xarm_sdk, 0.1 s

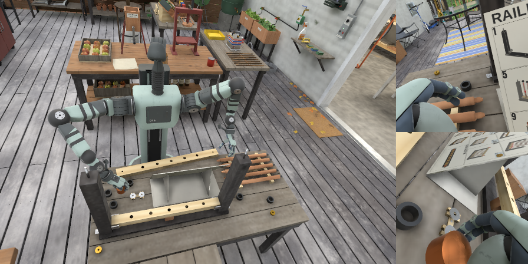R 390 -241 712, 0 0 -100, 35 93 0, 43, tips 13 11 104, 20 67 105, 5 67 105, -8 36 47. L 300 401 822, 21 -45 -87, -90 -43 0, 73, tips 13 3 105, 20 -83 105, 5 -83 106, -8 -34 55. Base. Camera 1093 -147 1814, -67 29 -68, 26 95 15
right.set_servo_cartesian([390.1, -241.4, 712.0, 179.8, 0.1, 159.2])
right.set_gripper_position(453)
right.move_thumb(13.0, 11.3, 104.2)
right.move_index(20.0, 67.3, 105.2)
right.move_middle(4.9, 66.5, 105.0)
right.move_ring(-8.2, 35.8, 46.5)
left.set_servo_cartesian([300.0, 401.5, 822.0, 179.8, -29.7, -64.4])
left.set_gripper_position(771)
left.move_thumb(13.2, 3.2, 104.5)
left.move_index(19.9, -82.5, 105.5)
left.move_middle(5.2, -82.6, 105.6)
left.move_ring(-8.1, -33.6, 55.3)
base.move(0.0, 0.0, 0.0)

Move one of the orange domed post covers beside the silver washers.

right.set_servo_cartesian([387.6, -242.3, 694.4, 179.8, 0.1, 160.3])
right.set_gripper_position(299)
right.move_thumb(14.5, 29.4, 101.2)
right.move_index(19.1, 58.9, 104.3)
right.move_middle(5.5, 56.9, 102.9)
left.set_servo_cartesian([300.0, 401.8, 821.6, 179.9, -29.7, -64.4])
left.set_gripper_position(772)
left.move_thumb(13.1, 3.3, 104.5)
left.move_index(20.0, -82.5, 105.4)
left.move_middle(5.2, -82.4, 105.6)
left.move_ring(-8.1, -33.6, 55.4)
base.move(-0.2, 0.1, 0.0)
